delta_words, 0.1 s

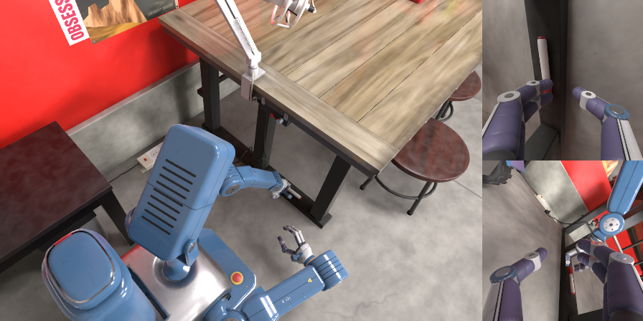R 231 1297 540, -60 10 79, 38 -84 40, 46, tips 0 -32 145, 12 31 147, -12 31 147. L 251 1388 807, 29 91 30, -68 42 -60, 30, tips 0 24 145, 12 -23 146, -12 -23 146. Camera 1491, 3 81 58, 100 -3 0

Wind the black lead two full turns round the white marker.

R left 2 down 5 near 9 tipaway 4 ccw 4 tipright 8 close 1t500500501i500500500m500500500 L right 25 up 5 away 10 tipnear 1 ccw 2 tipright 4 open 1t500500500i500500500m500499500
